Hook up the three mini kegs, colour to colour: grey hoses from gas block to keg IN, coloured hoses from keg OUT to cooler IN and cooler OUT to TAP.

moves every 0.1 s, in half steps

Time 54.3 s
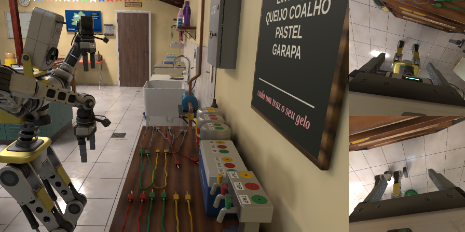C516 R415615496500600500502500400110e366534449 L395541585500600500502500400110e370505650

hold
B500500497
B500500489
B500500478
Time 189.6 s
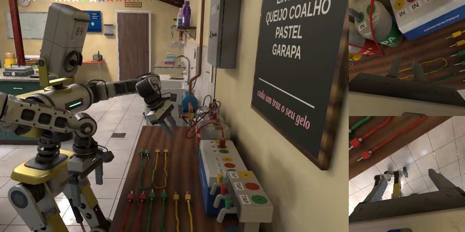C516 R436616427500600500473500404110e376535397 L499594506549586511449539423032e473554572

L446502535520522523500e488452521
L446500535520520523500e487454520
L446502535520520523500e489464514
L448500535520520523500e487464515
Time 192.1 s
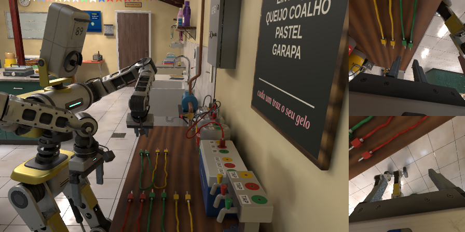C516 R437615428500600500475500403110e376535397 L464608535500582557400499501032e467536570

R501500502 B500500537
B500500546
R501500502 L499500503 B500500544
B500500531
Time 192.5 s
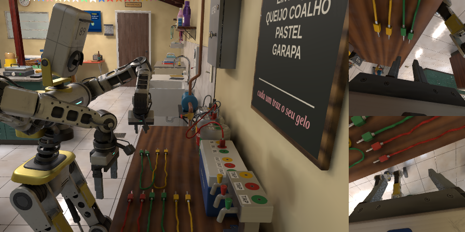C516 R448615438500600500487500401110e392534399 L462608547493582557401499488032e460536582

L499500498 B500500513
R498500496
L501500497
R500500500
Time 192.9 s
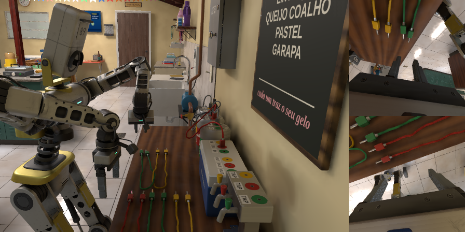C516 R449615438500600500488500401110e394535399 L462608548492582557401499487032e458536583

hold
hold
L500502500
L500508500501498497500
L500518500500494496503
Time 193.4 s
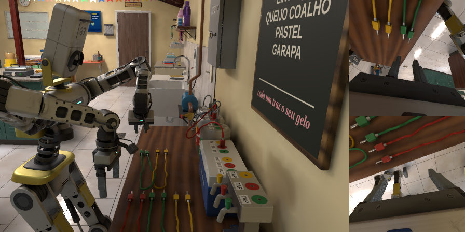C516 R449615438500600500488500401110e394535399 L462609548493582557401500487032e458537583

L500536500501490493500
L500552500502486490500
L500558500504484489500
L500556500503484487500
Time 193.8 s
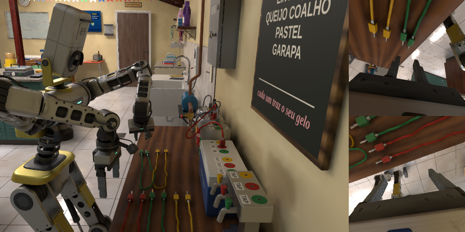C516 R449615438500600500488500401110e395534399 L462619548492582557403507477035e461542581

L500542500502488490500
L500524500502492495500
L500510500
hold
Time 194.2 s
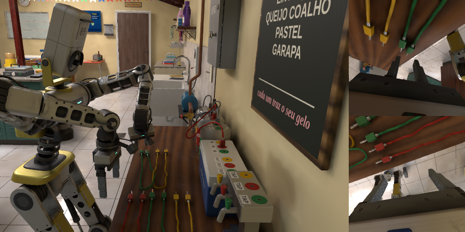C516 R449615438500600500488500401110e395534399 L462625548493581558405512471035e462545579

hold
hold
hold
L496504493e500496491
L494508483500498500500
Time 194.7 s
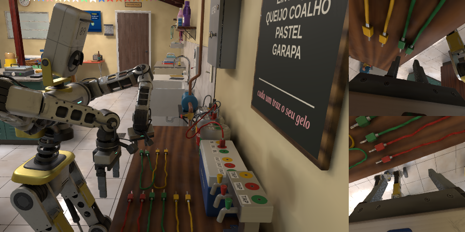C516 R449615438500600500488500401110e395534399 L461626547493581558405512471035e462545578

L491514473500496500500
L489522465498494501500
L493530472
L497534484
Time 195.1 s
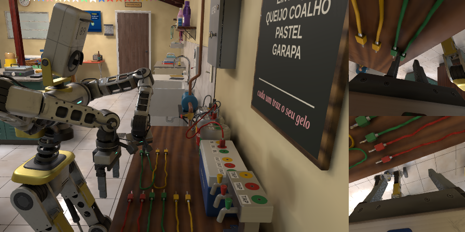C516 R449616438500600500488500401110e395534399 L459631541490581557406512468035e463549572

L497530495
L502522499
L520512504
L535504507
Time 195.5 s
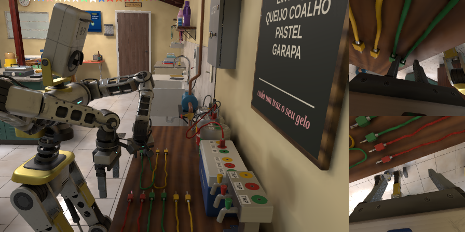C516 R449615438500600500488500401110e395534399 L462635541491581557406512468035e464553570

L525500506
hold
L488500499
L479500502e498494496
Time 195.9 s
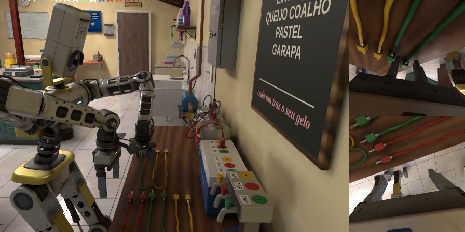C516 R449615438500600500488500401110e395534399 L462635541490582557406512468035e464553571

L483500511e497488504
L492500520e499492516
L496500529
L496500529
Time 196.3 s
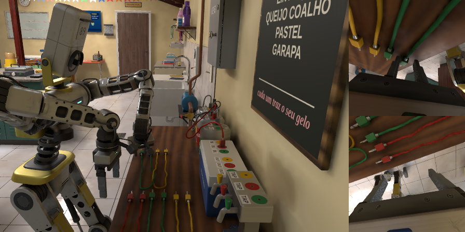C516 R449615438500600500488500401110e395534399 L461635546491582557406512468035e464551574

L497500517
hold
hold
L500500500500500500465
hold
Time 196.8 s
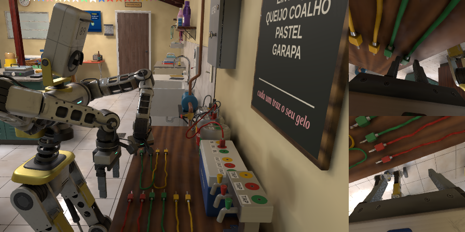C516 R449615438500600500488500401110e395534399 L460635547491582557406512468026e464551576

hold
hold
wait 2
L499486498
L497472499499498498500
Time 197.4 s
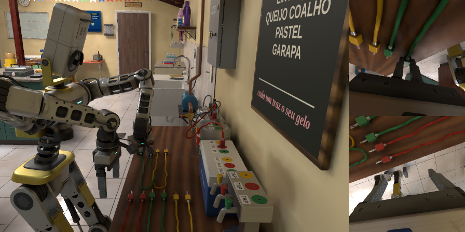C516 R449616438500600500488500401110e395534399 L460634547491582557406512468017e464550576

L493456499494494492500
L496446496489492487500
L521444488484488481500
L548448481480484478500e482460531
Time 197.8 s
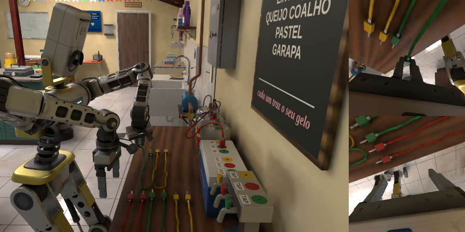C516 R449615438500600500488500401110e395534399 L461623546496587550410518461017e461542582

L565450477478484478500e481464529
L568450475477484476500
L567448478477484476500
L567448478477484476500
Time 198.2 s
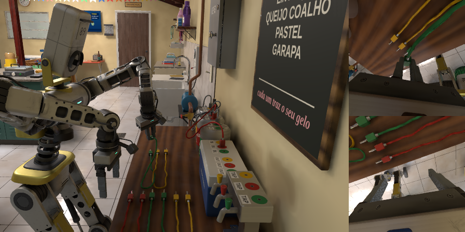C516 R449615438500600500488500401110e395534399 L476612541506594534420525446017e457536588

L569448477479484475500
L569448477478484473500e487480513
L567448478476484474500e487482511
L567446478477484476500e490486507
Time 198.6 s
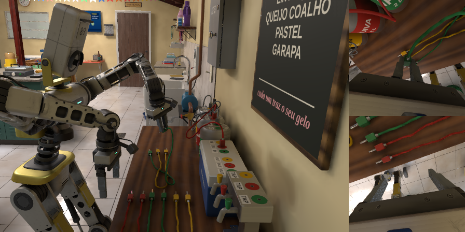C516 R449615438500600500488500401110e395534399 L491600536522596519433529432017e454532591

L569446477477486476500
L569446477479486475500
L567446478477484476500
L567444478476484474500
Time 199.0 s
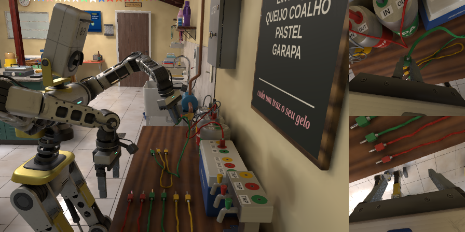C516 R449615438500600500488500401110e395534399 L506588531537593506447527420017e454531592

L568444480478484473500e496490493
L568444480479484475500e496490488
L568446480477484476500e500496487
L568452480476484474500e503500487
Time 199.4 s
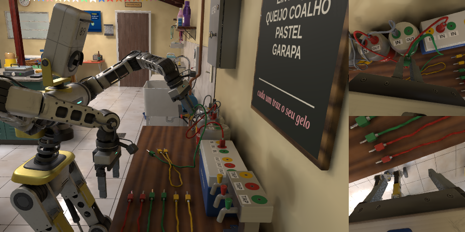C516 R449616438500600500488500401110e394535399 L522576526554584497462521410017e453529589

L569466482476484474500e506504486
L567480482477484476500
L566500485479486475500
L565518488480486477500
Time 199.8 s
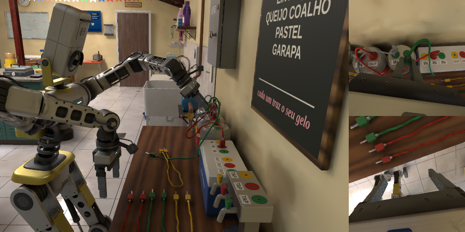C516 R449615438500600500488500401110e395534399 L537571522570571491477510403017e455532586

L557528490480488478500
L546530493484490481500
L532522498489492487500
L519512497493494495500e504506489
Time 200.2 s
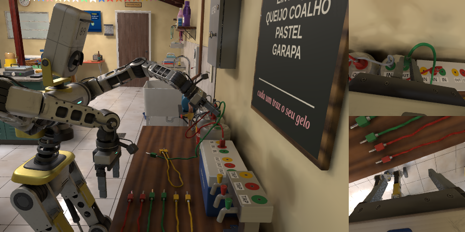C516 R449615438500600500488500401110e395534399 L547577521579560489485501401017e459538583

L508506498496498497500
hold
hold
hold
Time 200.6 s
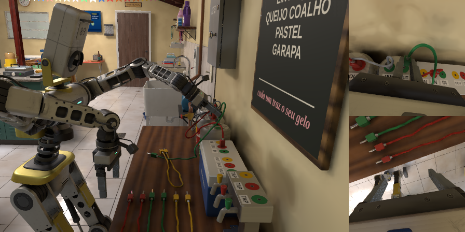C516 R449615438500600500488500401110e394535399 L548578521580559489486500401017e459538583

hold
hold
L502506499
L501512497501500502500
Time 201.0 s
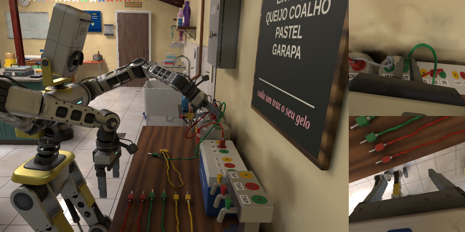C516 R449615438500600500488500401110e394535399 L548578521580559489486500401017e459538582

L501516497
L500518500
L500518500
L503516501
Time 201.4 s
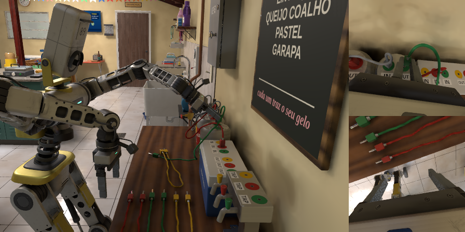C516 R449615438500600500488500401110e394535399 L549582520580559489486500401017e460539582

L506510499
L509512500
L506516499500500504500
L503522501
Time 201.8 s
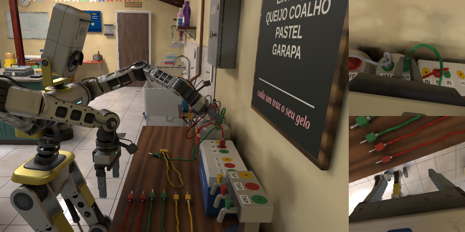C516 R449615438500600500488500401110e394535399 L549584520579561489486500401017e460541581

L500528500501498502500
L500540500501498506500
L500548500503500510500
L500558500
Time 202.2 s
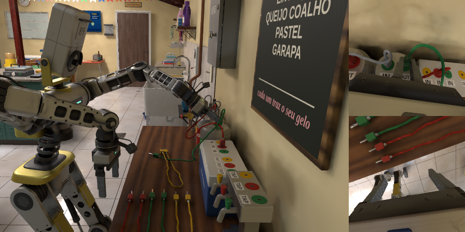C516 R449615438500600500488500401110e395534399 L549585520580559489487500401017e461542581

L500566500503500514500e508520489
L503568501502500517500e507520488
L502580499
L502582499503500516500
